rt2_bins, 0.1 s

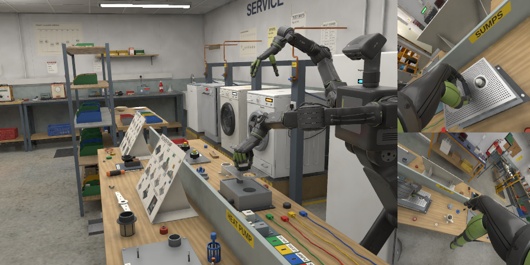R 381 -312 535, 0 0 -100, 100 0 0, 96, tips 15 -12 123, 21 106 124, 4 106 125, -13 107 122, -28 104 102. L 548 -61 148, -1 3 -100, -98 -21 0, 22, tips 15 -21 124, 15 -70 125, 6 -45 63, -10 -42 56, -22 -41 51. Base. Camera 851 1356 600, -8 -98 -20, -100 8 -3

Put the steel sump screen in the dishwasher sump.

0 128 128 128 128 128 128 0 128 128 128 128 128 128 128 128 128 128 128 128 128 128 128 128 128 128 128 128 128 237 128 128 128 128 128 128 128 128 128 128 128 128 128 128 128 128 128 128
